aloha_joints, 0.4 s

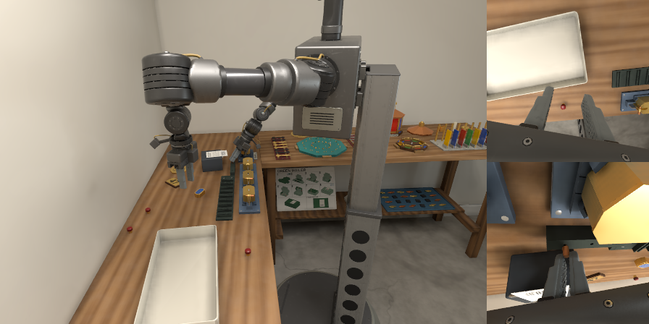R joints 53 51 -100 87 -11 -10 71, 546 -305 53, 48 39 -79, -63 77 0, 7. L joints 106 50 -118 121 -71 0 -22, 440 340 283, 0 0 -100, 0 -100 0, 40. Torso joints 902. Base. Camera -39 1091 762, 32 -84 -43, -94 -33 -4
[1.842, 0.878, -2.061, 2.108, -1.239, 0.008, -0.382, 0.37, 0.931, 0.895, -1.738, 1.520, -0.197, -0.182, 1.232, 0.06, 0.902, 0.000, 0.000, 0.000]

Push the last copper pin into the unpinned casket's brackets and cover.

[1.842, 0.877, -2.061, 2.108, -1.239, 0.008, -0.381, 0.37, 0.995, 0.988, -1.717, 1.686, -0.258, -0.225, 1.187, 0.00, 0.902, 0.000, 0.000, 0.000]
